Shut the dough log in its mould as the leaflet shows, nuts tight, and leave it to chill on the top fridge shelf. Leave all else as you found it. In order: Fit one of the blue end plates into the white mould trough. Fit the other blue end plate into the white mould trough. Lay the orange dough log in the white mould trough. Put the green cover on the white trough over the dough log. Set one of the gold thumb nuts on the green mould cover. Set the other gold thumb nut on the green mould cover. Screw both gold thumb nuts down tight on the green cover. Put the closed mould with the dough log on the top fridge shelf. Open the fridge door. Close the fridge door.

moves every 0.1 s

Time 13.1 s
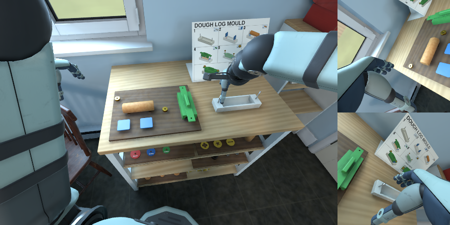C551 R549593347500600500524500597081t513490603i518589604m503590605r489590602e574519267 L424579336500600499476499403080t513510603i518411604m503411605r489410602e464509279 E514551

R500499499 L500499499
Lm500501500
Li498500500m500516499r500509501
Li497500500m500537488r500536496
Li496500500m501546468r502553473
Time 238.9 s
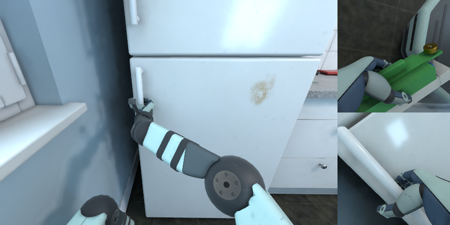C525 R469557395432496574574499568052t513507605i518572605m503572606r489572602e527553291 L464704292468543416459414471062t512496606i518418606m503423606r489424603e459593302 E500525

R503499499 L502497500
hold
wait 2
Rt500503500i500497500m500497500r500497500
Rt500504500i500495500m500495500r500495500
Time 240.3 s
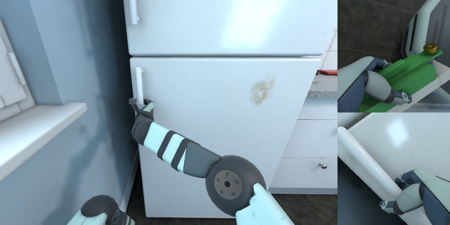C525 R470557395432496574574499568027t513518605i518558606m503556606r489558602e527553291 L464704292468543416459414471062t512496606i518418606m503423606r489424603e459593302 E500525

Rt500505500i500494500m500494500r500495500
Rt499505500i500494500m500494500r500495500
Rt499505500i500494500m500494500r500495500
Rt500505500i500494500m500494500r500495500
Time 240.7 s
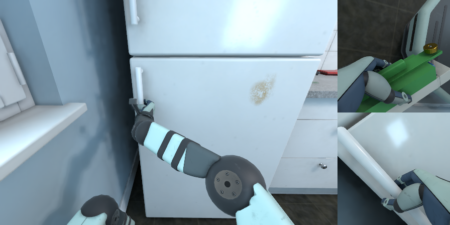C525 R470557395432496574574499568014t512523605i518551606m503549606r489552602e527553291 L464704292468543416459414471062t512496606i518418606m503423606r489424603e459593302 E500525

Rt500506500i500494500m500494500r500495500
Rt500506499i500499499m500495499r500495500
Rt500506500r500494500
Rt500505500r500495500
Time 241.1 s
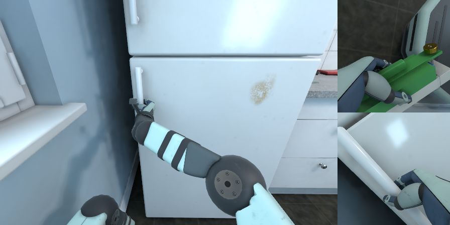C525 R470557395432496574574500568003t513530604i518549605m503542605r489546602e527553291 L464704292468543416459414471062t512496606i518418606m503423606r489424603e459593302 E500525

Rt500504500
Rt500505498i499498499m500499499
Rt502518492i499490496m501495497r501495498
Rt504529484i499483493m501491496r501493497
Rt505531481i499481491m501490495r501492496
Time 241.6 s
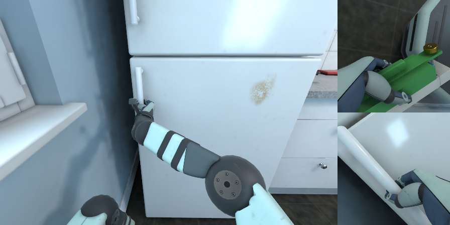C525 R470557395432496574574499568000t513537603i519546604m504540604r489544603e527553291 L464704292468543416459414471062t512496606i518418606m503423606r489424603e459593302 E500525

R503498496t504529483i498483492
R503498491t503527484
R503499487
R502499483r502493497
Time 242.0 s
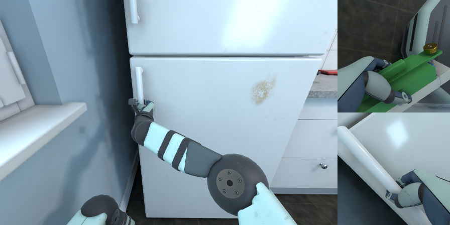C525 R470557393432496574574499568000t513537602i516546604m503540604r489543602e528552290 L464704291468543416459414471062t512496606i518418606m503423606r489424603e460593301 E500525

R502499482499500501500t505529482r502494498
hold
hold
R502499489
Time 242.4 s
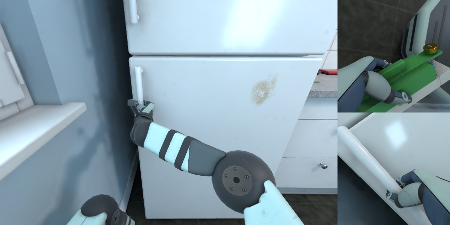C525 R470557391432496573573499568000t513538602i516547604m503540604r489545603e530550289 L464704291468543416459414471062t512496606i518418606m503423606r489424603e460592301 E500525

hold
hold
hold
B499500500
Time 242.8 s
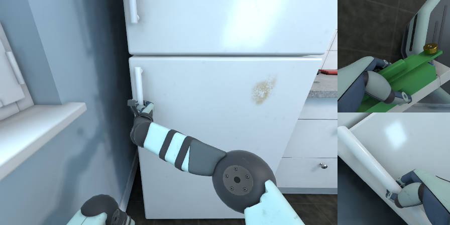C525 R470557391432496573573499568000t513538602i516547604m503540604r489545603e530550289 L464704291468543416459414471062t512496606i518418606m503423606r489424603e460593301 E500525

B498500500
B497499500
B497499500
B496499500
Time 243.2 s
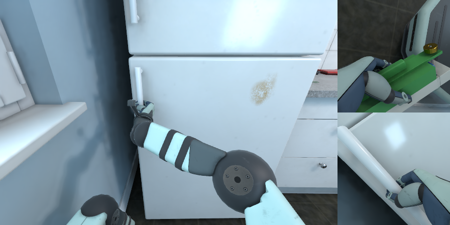C525 R469557391432496573573499568000t513538602i516547604m503540604r489545603e530549290 L464704291468543416459414471062t512496606i518418606m503423606r489424603e460593301 E500525

B495500500
B494499500
B493499500
B493499500
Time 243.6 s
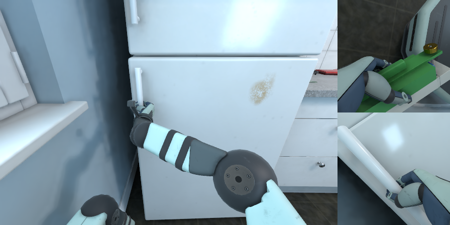C525 R469557390432496573573499568000t513538602i516547604m503540604r489544603e530549290 L464704291468543416459414471062t512496606i518418606m503423606r489424603e459593301 E500525

B493499500
B492499500
B491499500
B491498500
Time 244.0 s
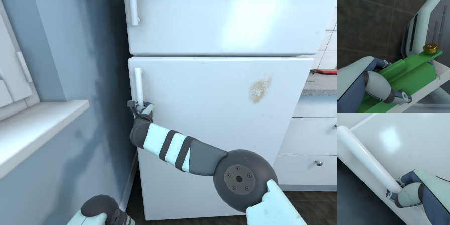C525 R470557390432496573574499568000t513539602i516547604m503540604r489544603e530549290 L464704292468543416459414471062t512496606i518418606m503423606r489424603e459593302 E500525

B490498500
B490498500
B489499500
B489498500
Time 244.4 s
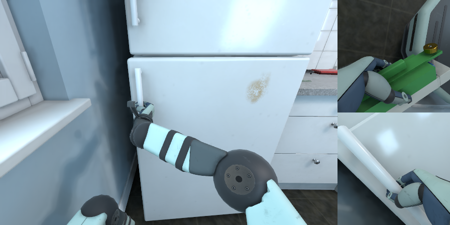C525 R469557390432496573573499568000t513539602i516547604m503540604r489544603e530549290 L464704292468543416459414471062t512496606i518418606m503423606r489424603e459593302 E500525

B489498500
B490498500
B490499500
B489499500
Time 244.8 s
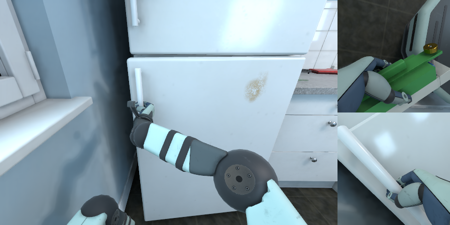C525 R470557390432496573573499568000t513539602i516547604m503540604r489544603e530549290 L464704292468543416459414471062t512496606i518418606m503423606r489424603e459593302 E500525

B489498500
Rt505526483i500482491 B490498501
B490498501
R501499499 B490499500
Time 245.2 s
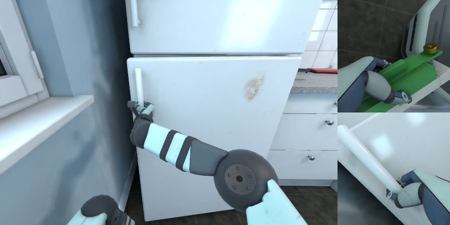C525 R470557390432496574574499568000t513539601i518546604m503539604r490544603e530549290 L464704292468543416459414471062t512496606i518418606m503423606r489424603e459593302 E500525

B491499500
B492499500
B492498500
B492499500
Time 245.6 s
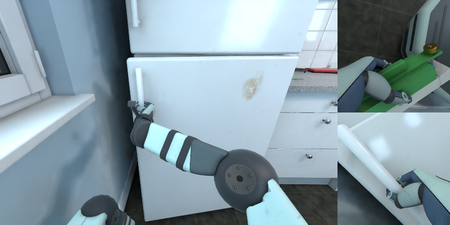C525 R470557390432496574574500568000t513539601i518546604m503539604r490543603e530549290 L464704292468543416459414471062t512496606i518418606m503423606r489424603e459593301 E500525

B493499500
Rt504525485m501493496 B494499500
B495499501
B496499501
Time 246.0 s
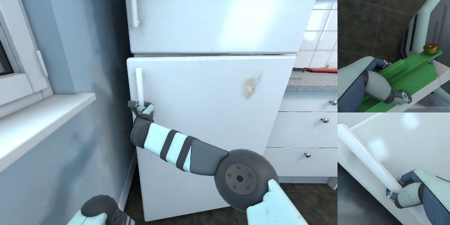C525 R470557390432496574574500568000t514539601i518546604m506539604r490543602e530549290 L464704292468543416459414471062t512496606i518418606m503423606r489424603e459593302 E500525

B497500500
B498500500
Rm498492495 B498500500
hold
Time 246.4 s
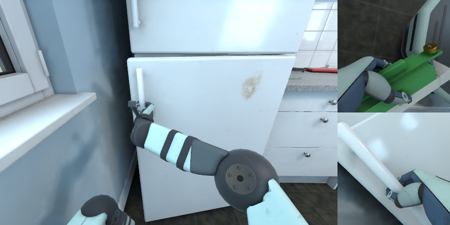C525 R470557390432496574574500568000t514540601i518546604m506539604r490542602e530549290 L464704292468543416459414471062t512496606i518418606m503423606r489424603e459593302 E500525

hold
Rm499493496
hold
Ri498482491 Lt501466495r501507500
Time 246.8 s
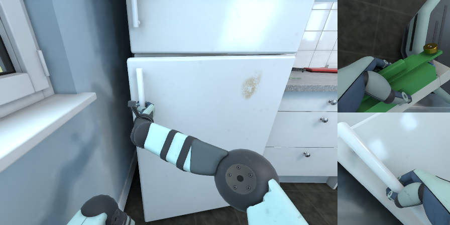C525 R470557390432496574574500568000t514541601i518546604m505538603r490542602e530549290 L464704292468543416459414471062t512496606i518418606m503423606r489424603e459593302 E500525

Rm499493496
hold
hold
Rt504523486m501496497
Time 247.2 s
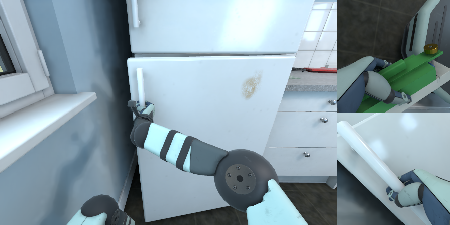C525 R470557390432496573573500568000t513543600i519545604m503536602r490540601e530549290 L464704292468543416459414471062t512496606i518418606m503423606r489423603e459593302 E500525

Rt505521487i498481490m501495497
R501499499
Ri498483492
R502498496500497500500t503517490i499485493m500498499
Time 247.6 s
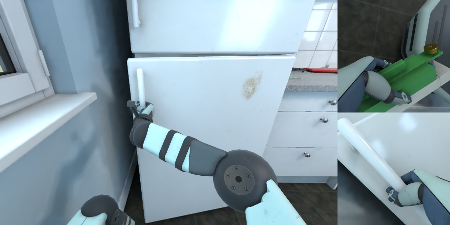C525 R469557390432496574574500568000t513544600i517546604m504535601r490538601e530549291 L464704292468543416459414471062t512496606i518418606m503423606r489423603e459593302 E500525

R504498491500494500500t503514493i499487495m500499500r499500500 Lt503466495
R507498485500490500500t503511495i500487495
R509497480500486500500t502510495i501488495m500500501
R512496473500484500500t502509495i501488495
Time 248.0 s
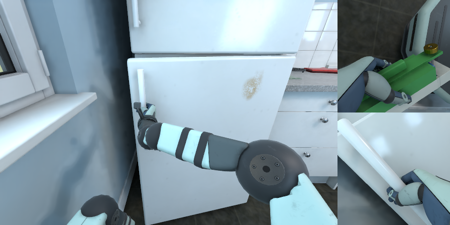C525 R471557385423496563563500577000t513543601i516548605m504535602r489539601e540543290 L464704292468543416459414471062t512495606i518418606m503423606r489423603e459593302 E500525

R514494467500484500500t502509496
R517492460500483500500t502508496i500489496m500501500
R520490456500482500500i499490496
R523488453500481500500t502507497r501499500
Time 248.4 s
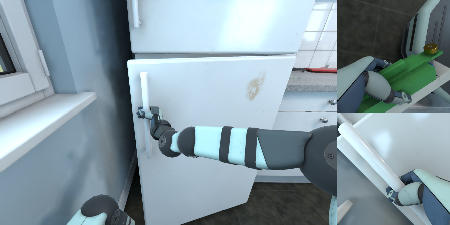C525 R476555368409497542542500591000t513543601i518547605m504535602r489539601e559533283 L464704292468543416459414471062t512495606i518418606m503423606r489423603e459593302 E500525

R525486452501481500500i499491496m500501501
R527484452501481500500 Lt504466495
R528483453500481500500
R529483455500483500500
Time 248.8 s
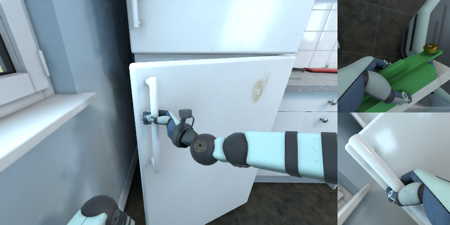C525 R485550347401497516516501599000t513542601i518547605m504535602r490540601e579530273 L464704292468543416459414471062t513495606i518418606m503423606r489423603e459593302 E500525

R530483455501484500500
R532483456501485499500i499491497
R533484457501485499500
R535485458501486500500
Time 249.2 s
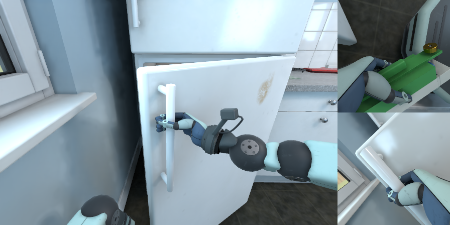C525 R497545328400497494494500600000t513542601i518547605m504535602r490540602e597533261 L464704292468543416459414471062t513495606i518418606m503423606r489423603e459593302 E500525

R536485459500487500500e545530471
R537486459500489499500e547543473
R539488461501490499500e543550475
R540490461501491499500e536553476
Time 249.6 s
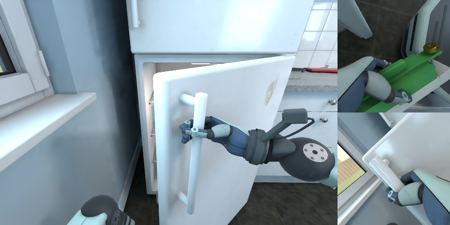C525 R509541312402497479479500598000t513542601i518547605m504535602r490540602e616549249 L464704292468543416459414471062t513495606i518418606m503423606r489423603e459593302 E500525

R542492462500492499500e529555476
R543494464500493500500e523556476
R544496465501494500500e516554477
R545498467501495499500
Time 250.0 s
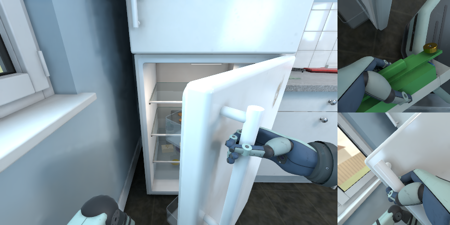C525 R529538294406497467467500595000t513542601i518547605m504535602r490540602e626573239 L464704292468543416459414471062t513495606i518418606m503423606r489423603e459593302 E500525

R546498468
R548498469500498499500r500499500
R549499471500499499500e499532475
R549499472500501499500e497526475
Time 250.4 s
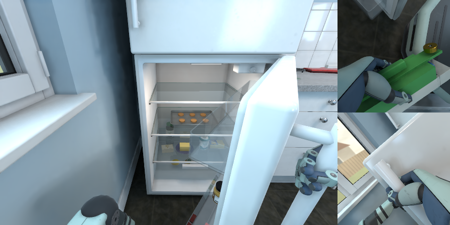C525 R548539281407498464464500593000t513542601i518547605m504535602r490540602e627591228 L464704292468543416459413471062t513495606i518418606m503423606r489423603e459593302 E500525

R550500474500503499500r500498499
R552500475500504499500
R552500477500505499500 Lt501466495
R553501479500507499500
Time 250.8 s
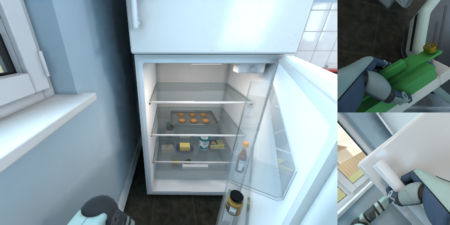C525 R569539271405499470470500595000t514542601i518547605m504535602r489539602e625600220 L464704292468543416459413471062t513495606i518418606m503423606r489423603e459593302 E500525

R553501481500508499500t501508496
R550500483500509500500
R545500486500509500500e498479472
R542500488499509500500
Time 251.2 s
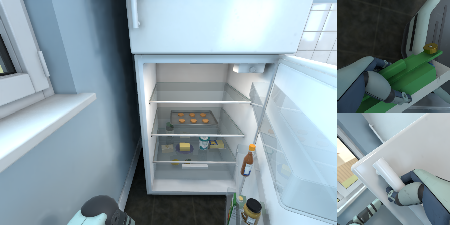C525 R590539264401499483483499599000t513542601i518547605m504535602r489539601e624596210 L463704292468543416459413471062t512495606i518418606m503423606r489423603e459593302 E500525

R542500490499510500500t501507497
R543500491500512499500
R545500491500514499500
R549500492500517499500
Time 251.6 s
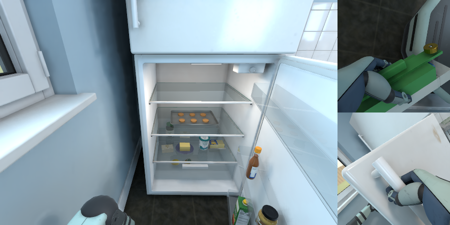C525 R609540261400500501501500600000t513543601i518547605m504535602r489539601e619581195 L464704292468543416459413471062t512495606i518418606m503423606r489423603e459593302 E500525

R547500494500517499500
R540499495500515499500t501507497
R528499496500511500500
R517499496500508501500
